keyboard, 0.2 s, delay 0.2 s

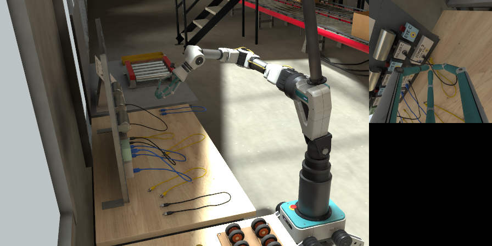R -196 779 2008, -76 62 -20, 60 78 17, 9, tips 0 -10 199, 11 6 199, -8 5 200. Base. Camera 986, -3 43 90, 100 7 0

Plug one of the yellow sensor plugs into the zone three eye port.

> d28 f26 s19 q2 l1 x8 thumb 0 2 0 index -2 -1 0 middle 1 -1 0
